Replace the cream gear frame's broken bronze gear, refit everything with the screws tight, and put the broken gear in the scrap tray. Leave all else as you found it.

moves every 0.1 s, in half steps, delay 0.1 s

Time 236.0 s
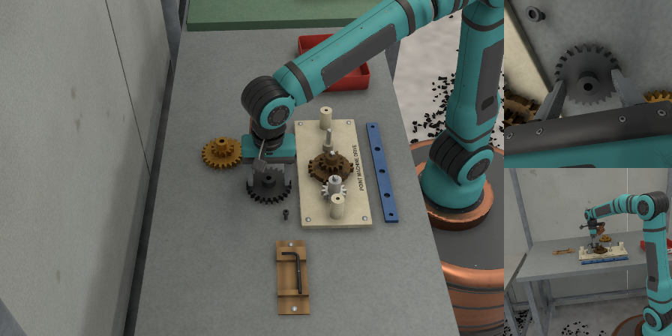C547 R502739463499600500400499500070

R501474503
R504458501
R504438501
R504422501
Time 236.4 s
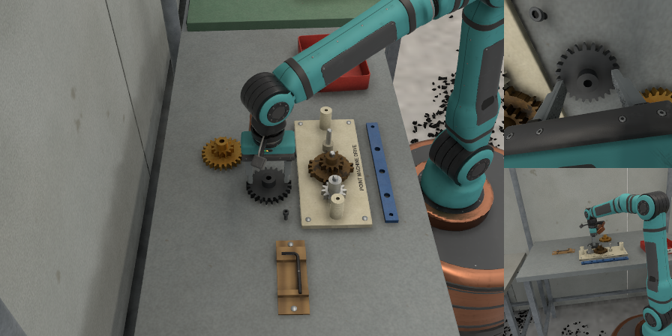C547 R502735463499600500400499500070

R511416504
R527422507
R554438514
R586458522
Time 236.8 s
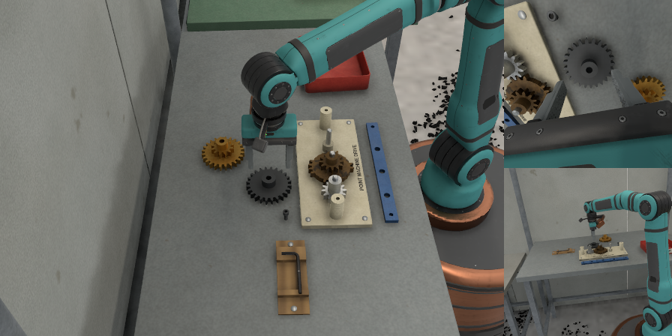C547 R504723463499600500400499500070

R613476526
R631488530
R630498532501500498500
R620506531
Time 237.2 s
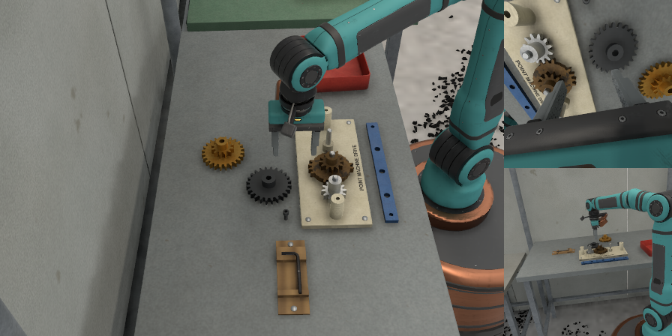C547 R519718467499600500400499500070

R593512524
R562514516
R535512507
hold
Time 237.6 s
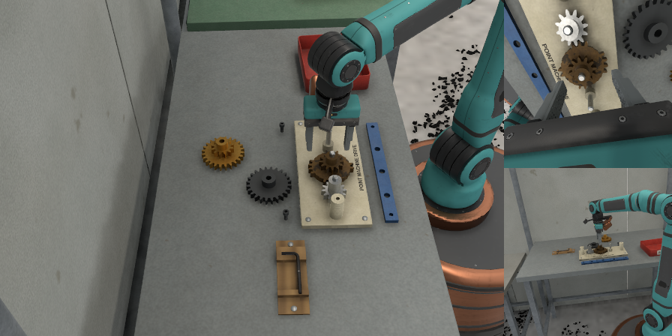C547 R536720471499600500400499500070

hold
hold
hold
R501502503500496500500
R501510503500490500500
